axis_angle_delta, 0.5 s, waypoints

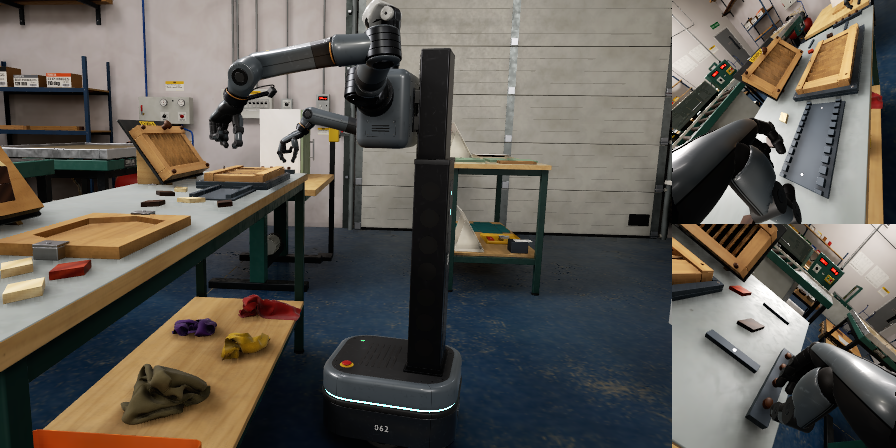R 596 -497 915, 0 0 -100, 98 20 0, 22, tips 17 28 124, 25 66 125, 6 66 125, -13 40 67. L 400 478 995, 0 0 -100, -87 50 0, 26, tips 17 -17 108, 27 -75 109, 6 -43 74, -13 -41 66. Base. Camera -316 1897 1051, 27 -95 -17, -96 -28 2

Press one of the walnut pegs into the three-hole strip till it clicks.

right position: -0.3 0.1 -3.1; rotation: 0.45 0.89 0.07 0.1; gripper: 2.2; thumb: 0.0 0.0 0.0; index: 0.0 0.0 0.0; middle: 0.0 0.0 0.0; ring: 0.0 0.0 -0.1
left position: 0.0 0.0 0.0; gripper: 2.6; thumb: 0.0 0.1 0.0; index: 0.0 0.0 0.0; middle: 0.0 0.0 0.0; ring: 0.0 0.0 0.0
base: 0.0 0.0 0.0
